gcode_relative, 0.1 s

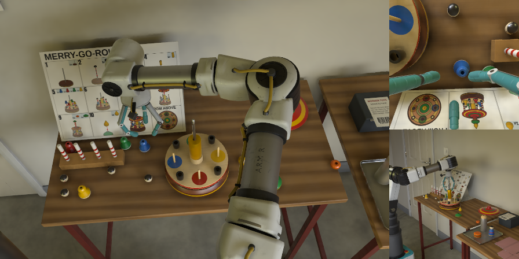R 618 -77 101, 0 0 -100, 62 78 0, 48, tips 0 -31 200, 26 15 199, -26 15 199. Base. Camera -40 -152 979, 58 -7 -81, -18 -98 -4

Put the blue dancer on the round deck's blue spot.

G91 G1 X-0.5 Y1.4 Z-6.3 A0.0 B-0.1 C-0.3 S48.0
